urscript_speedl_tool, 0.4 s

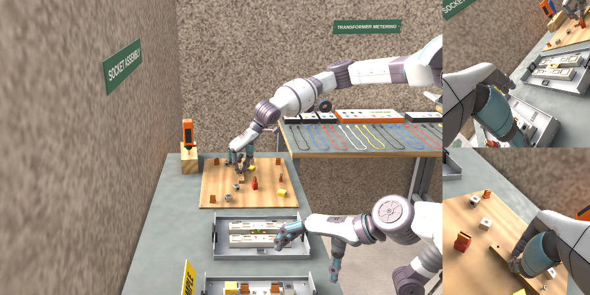R 70 697 1334, 0 100 0, -96 0 -27, 0, tips 21 45 154, 24 71 156, 9 55 93. L 203 622 708, -31 95 6, 80 30 -52, 119, tips 21 14 152, 30 -130 154, 6 -130 154. Base. Camera 1592, -1 41 91, 100 1 0

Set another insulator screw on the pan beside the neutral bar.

speedl(in_tool([0.000, 0.000, -0.025, 0.00, 0.00, 0.00]), a=5) # right
rq_move(255) # right
set_thumb([0.000, -0.006, -0.002]) # right
set_index([-0.001, 0.002, -0.003]) # right
set_middle([0.000, 0.000, -0.003]) # right
speedl(in_tool([0.000, 0.000, 0.000, 0.00, 0.00, 0.00]), a=5) # left
rq_move(0) # left
set_thumb([0.000, 0.000, 0.000]) # left
set_index([0.000, 0.000, 0.000]) # left
set_middle([0.000, 0.000, 0.000]) # left
set_base([0.000, 0.000, 0.000])
